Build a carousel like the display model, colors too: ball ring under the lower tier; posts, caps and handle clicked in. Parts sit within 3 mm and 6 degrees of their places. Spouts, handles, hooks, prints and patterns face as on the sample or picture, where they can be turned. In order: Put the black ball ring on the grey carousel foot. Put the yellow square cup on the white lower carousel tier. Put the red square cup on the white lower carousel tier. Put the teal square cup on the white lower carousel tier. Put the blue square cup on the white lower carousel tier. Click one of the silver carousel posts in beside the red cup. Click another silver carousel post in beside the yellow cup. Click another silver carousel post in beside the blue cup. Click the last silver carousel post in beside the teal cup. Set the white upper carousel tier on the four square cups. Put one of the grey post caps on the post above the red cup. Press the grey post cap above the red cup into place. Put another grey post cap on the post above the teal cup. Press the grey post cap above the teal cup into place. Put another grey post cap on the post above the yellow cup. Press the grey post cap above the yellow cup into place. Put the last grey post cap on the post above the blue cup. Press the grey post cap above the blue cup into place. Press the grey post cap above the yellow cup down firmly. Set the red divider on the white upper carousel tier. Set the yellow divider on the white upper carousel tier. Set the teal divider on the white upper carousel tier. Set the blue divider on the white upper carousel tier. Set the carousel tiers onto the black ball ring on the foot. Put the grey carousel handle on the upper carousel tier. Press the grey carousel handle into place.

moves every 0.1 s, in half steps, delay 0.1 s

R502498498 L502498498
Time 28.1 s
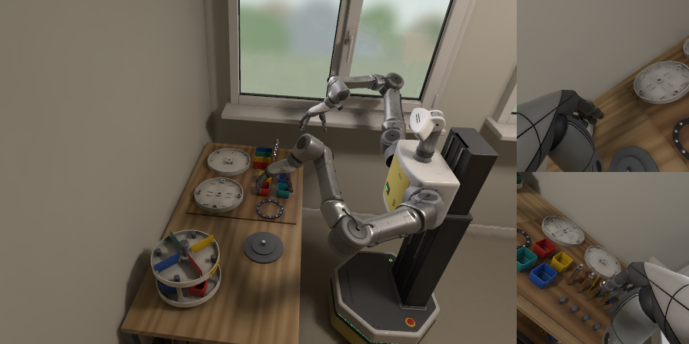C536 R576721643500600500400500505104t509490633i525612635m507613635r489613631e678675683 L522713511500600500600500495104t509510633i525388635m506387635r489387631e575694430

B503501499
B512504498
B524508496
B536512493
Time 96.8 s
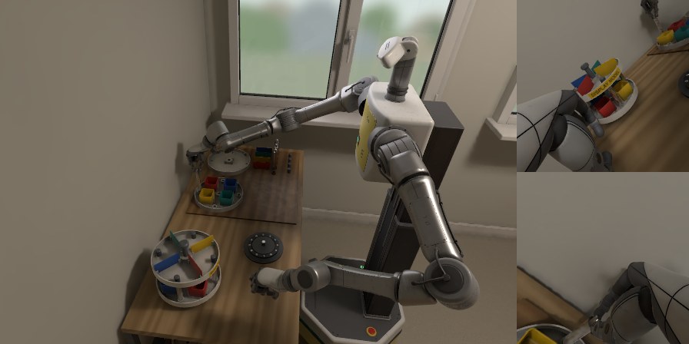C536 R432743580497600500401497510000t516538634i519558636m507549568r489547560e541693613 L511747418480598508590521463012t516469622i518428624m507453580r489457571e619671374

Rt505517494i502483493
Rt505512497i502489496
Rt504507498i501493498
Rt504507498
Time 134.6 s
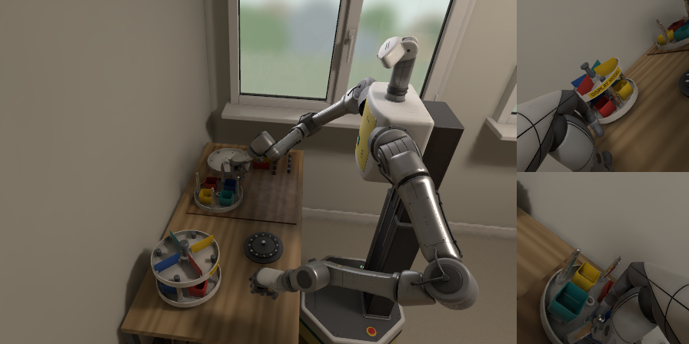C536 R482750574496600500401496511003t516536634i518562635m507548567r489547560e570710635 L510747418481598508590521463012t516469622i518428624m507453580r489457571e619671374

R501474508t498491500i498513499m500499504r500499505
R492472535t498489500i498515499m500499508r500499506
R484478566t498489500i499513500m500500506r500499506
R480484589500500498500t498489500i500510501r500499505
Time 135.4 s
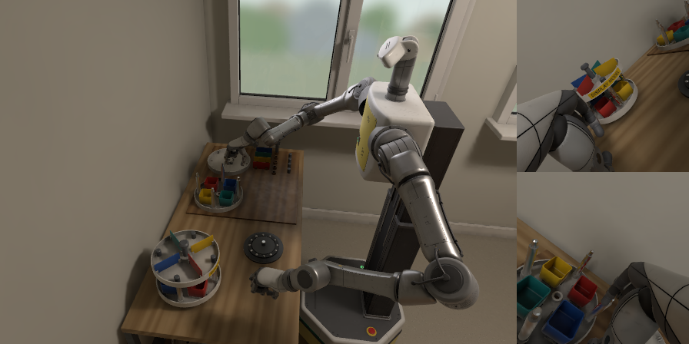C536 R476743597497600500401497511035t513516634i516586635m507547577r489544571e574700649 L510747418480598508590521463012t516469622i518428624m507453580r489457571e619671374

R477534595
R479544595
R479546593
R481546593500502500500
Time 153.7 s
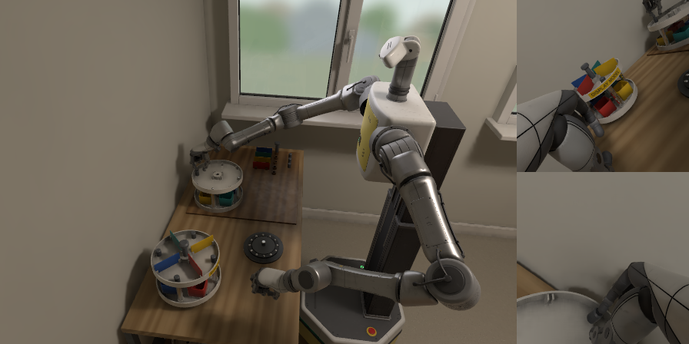C536 R436742580496600500401496511011t515531634i517568634m506547580r489544571e542691618 L511746418480598508590521463012t516469622i518428624m507453580r489457571e619671374

R509570511i499504502
hold
R493506505500500498500t500498500i499508503
R493506505500500498500i499509503
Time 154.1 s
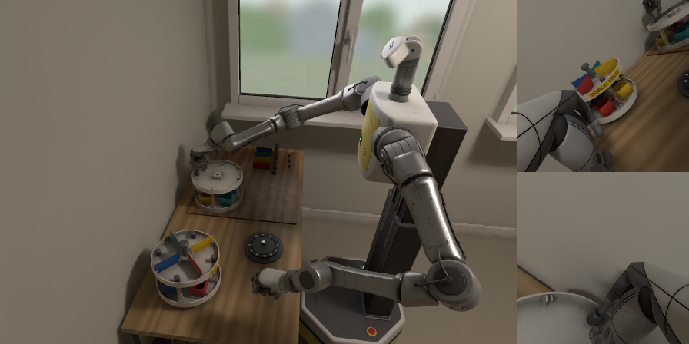C536 R436742580494600500401494510010t515531634i517567633m506547580r489544571e543692618 L511747418480598508590521463012t516469622i518428624m507453580r489457571e619672374

Rt500499500i499510503
Ri500501500 L504496502
Ri499501500
R506490499500500498500t500501500i500496499
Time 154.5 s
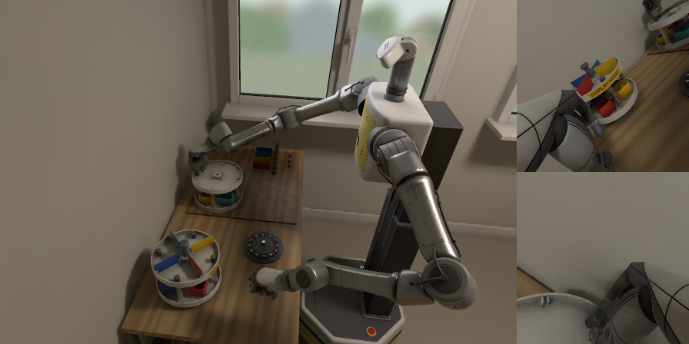C536 R434743580495600499401495510016t515529634i516575636m506547580r489544571e542692618 L510747418481598508590521463012t516469622i518428624m507453580r489457571e619671374

R502476500501500492500 L502498502
R504470500501500488500t500501500
R518482496
R526498495502500498500
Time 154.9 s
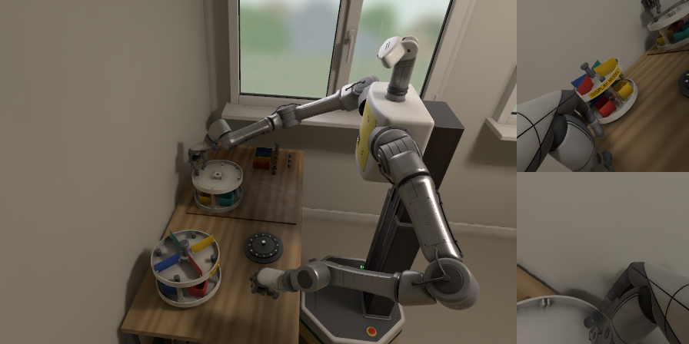C536 R435740580499600500401499510013t515530634i516572636m506547580r489544571e541689617 L510747418480598508590521463012t516469622i518428624m507453580r489457571e619671374

R518502500
R508500501
hold
hold
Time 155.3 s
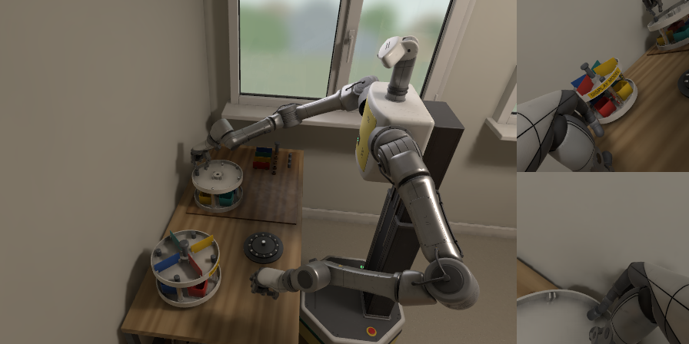C536 R438739579500600501401500511013t515530634i516571636m506547580r489544571e542690619 L511747418480598508590521463012t516469622i518428624m507453580r489457571e619671374

R498500502498500500500
R496504502
R498514504
R500524504
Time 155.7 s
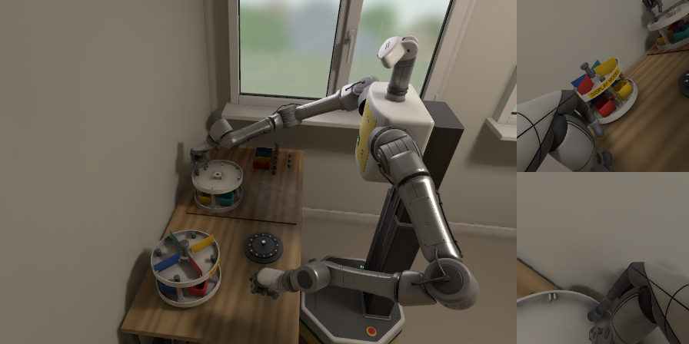C536 R437740579500600500401500510013t515530634i516571636m506547580r489544571e542691618 L511747418480598508590521463012t516469622i518428624m507453580r489457571e619671374

R503530506
R505542507
R505550509
R507558509
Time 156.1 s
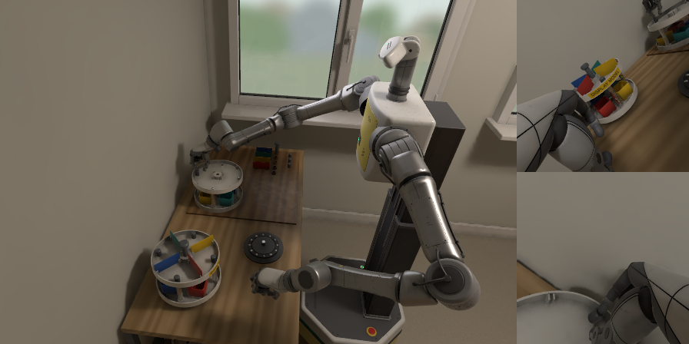C536 R436742579497600500401497510011t515530634i517568634m506547580r489544571e542692617 L511747418480598508590521463012t516469622i518428624m507453580r489457571e619671374

R509562509i499504502
R511564509i499506503
R511564509
Ri498508504
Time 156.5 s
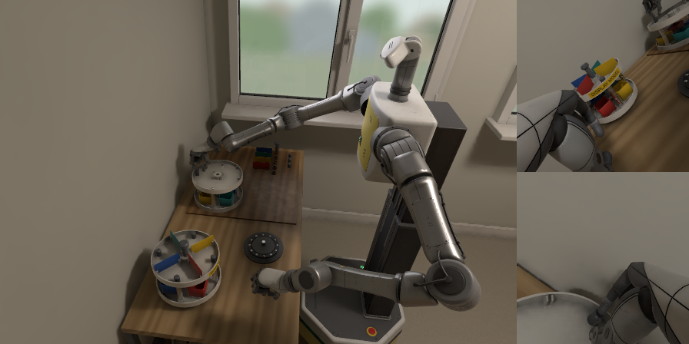C536 R435742579495600499401495510010t515530634i517566633m506547580r489544571e542692617 L511747418480598508590521463012t516469622i518428624m507453580r489457571e619672374

Ri498509504
Ri498511505
R511558509t500497500i498515505
R511534509t499495500i498520504e500496500
R511508509i498522503
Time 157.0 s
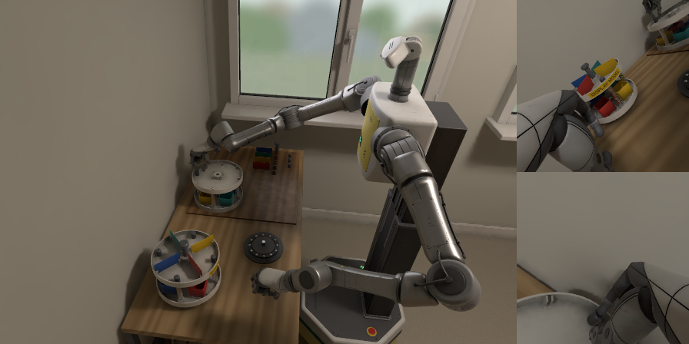C536 R436741579495600499401495510012t515529634i517567635m506547580r489544571e542692618 L511747418480598508590521463012t516469622i518428624m507453580r489457571e619672374

R505496509i498521502
R505486511i498519501
R530476517500500498500i500498499
R560474529i501489499
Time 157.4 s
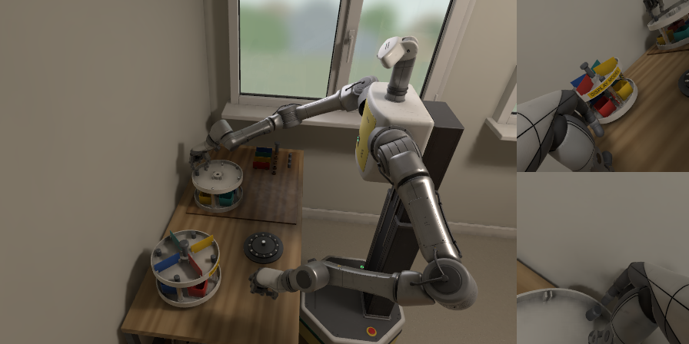C536 R437740581500600500401500510026t514526634i515589637m506547580r489544571e544691622 L510747418481598508590521463012t516469622i518428624m507453580r489457571e619671374

R584486545i501489499
R593500554i500493499e563516577
R595508557e572514578
R597506555e573510574
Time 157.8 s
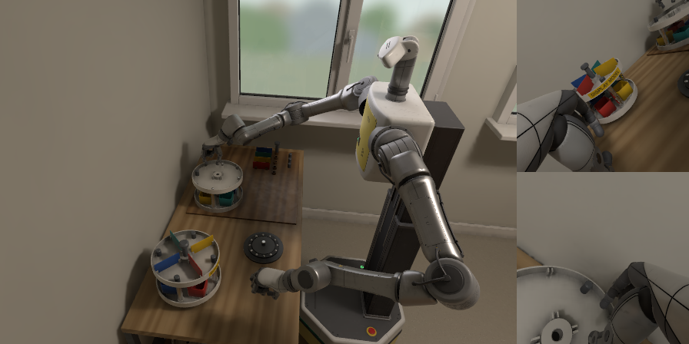C536 R455738590499600500401499510021t514525634i516577636m506547580r489544571e557694638 L511747418480598508590521463012t516469622i518428624m507453580r489457571e619671374

R599506555
R599506555
R599508557
R597512557
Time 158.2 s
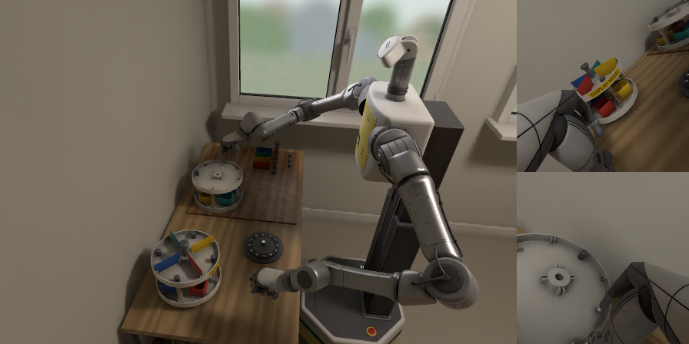C536 R475739601499600500401499511020t514525634i516577636m506547580r489544571e576696653 L511747418480598508590521463012t516469622i518428624m507453580r489457571e619671374

R597522555
R595528553e590488550
R593532554e590484546
R593530554e591482540
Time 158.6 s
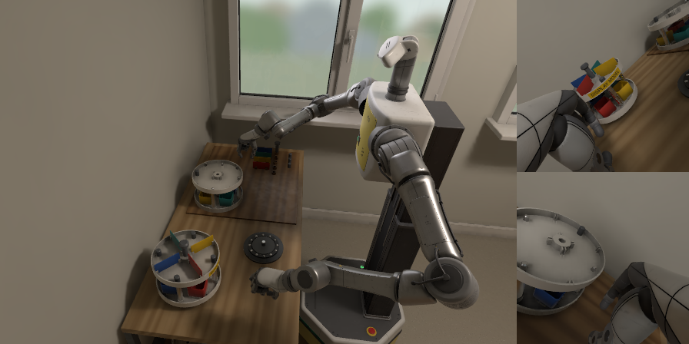C536 R495744613499600500401499510020t514525634i516577636m506547580r489544571e596694664 L511747418480598508590521463012t516469622i518428624m507453580r489457571e619671374

R593530552e595478535
R593532552e594474531
R593532552e594470527
R593532552e591466524
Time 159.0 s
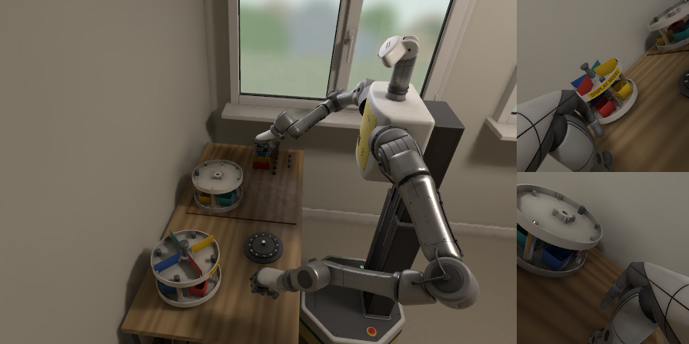C536 R515751624499600500401500510020t514525634i516577636m506547580r489544571e617689671 L511747418480598508590521463012t516469622i518428624m507453580r489457571e619671374

R593532552
R593532552
R593530552
R590532550
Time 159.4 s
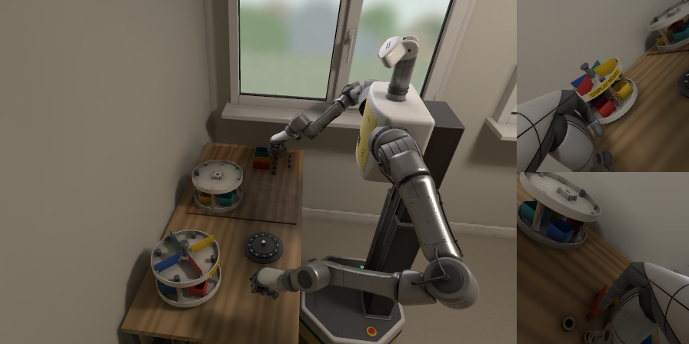C536 R534758635500600499401500510020t514525634i516577636m506547580r489544571e636680673 L511747418480598508590521463012t516469622i518428624m507453580r489457571e619671374

R575536542
R556536530
R530530517
R511522505
